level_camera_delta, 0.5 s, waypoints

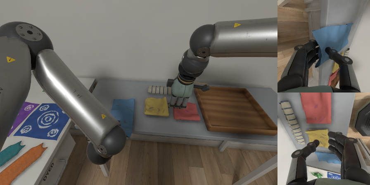R 159 417 430, -3 96 26, -10 26 -96, 24, tips 0 -21 145, 23 20 146, 0 20 146, -23 20 147. L -93 537 352, 6 70 72, 7 -72 69, 7, tips 0 13 145, 23 -12 146, 0 -12 147, -23 -12 147. Base. Camera 551, 0 65 76, 100 0 0

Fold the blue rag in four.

R500500500500500500501t500500500i500500500m500500500r500500500 L500501499500500500493t500488495i500500500m500508497r500500501 B500500500
